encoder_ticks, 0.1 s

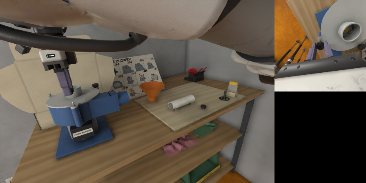R joints -93 105 83 95 -106 -96 -83, 613 356 243, -1 -1 -100, 98 -18 -1, 25. Torso joints 641. Base. Camera 186 326 362, 84 -40 -36, -46 -88 -9
989,3247,2990,3131,837,957,1099,25,641,0,0,2048

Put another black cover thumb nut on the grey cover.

987,3245,2991,3135,839,959,1098,0,641,0,0,2048
